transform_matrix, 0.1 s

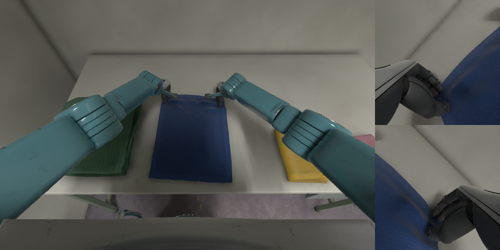R 635 -145 817, 0 0 -100, 100 -5 0, 24, tips 15 27 124, 21 66 125, 4 66 125. L 653 98 817, 2 -1 -100, -99 13 -2, 24, tips 15 -27 125, 21 -66 125, 4 -66 125. Base. Head 0 57. Camera 113 0 1426, 54 0 -84, 0 -100 0
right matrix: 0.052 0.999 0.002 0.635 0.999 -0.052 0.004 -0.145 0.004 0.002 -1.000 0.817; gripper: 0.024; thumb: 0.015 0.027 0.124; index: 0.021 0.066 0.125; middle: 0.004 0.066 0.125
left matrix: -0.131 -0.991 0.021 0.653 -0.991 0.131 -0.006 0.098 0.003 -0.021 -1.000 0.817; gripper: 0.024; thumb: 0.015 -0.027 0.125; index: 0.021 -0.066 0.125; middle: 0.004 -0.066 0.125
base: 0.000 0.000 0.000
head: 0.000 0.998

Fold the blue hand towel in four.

right matrix: 0.053 0.999 -0.001 0.635 0.999 -0.053 0.002 -0.145 0.002 -0.002 -1.000 0.814; gripper: 0.000; thumb: 0.017 0.052 0.116; index: 0.020 0.051 0.120; middle: 0.004 0.059 0.122
left matrix: -0.129 -0.991 0.020 0.653 -0.992 0.129 -0.004 0.099 0.001 -0.020 -1.000 0.814; gripper: 0.000; thumb: 0.018 -0.052 0.117; index: 0.020 -0.051 0.120; middle: 0.004 -0.058 0.122
